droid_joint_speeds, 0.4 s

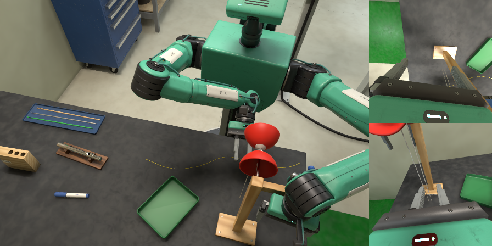R joints 115 -2 -105 131 40 -99 124, 445 106 218, 90 22 -37, 24 -97 0, 30. L joints 114 40 -100 84 -73 98 -136, 644 259 271, 0 0 -100, 0 -100 0, 110. Torso joints 591. Camera 948 116 1015, -56 -25 -79, -38 92 -2

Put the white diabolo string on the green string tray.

[0.00, -0.04, -0.02, -0.02, -0.05, -0.01, 0.00, 0.73, 0.00, 0.00, 0.00, 0.00, 0.00, 0.00, 0.00, 0.00, 0.000]
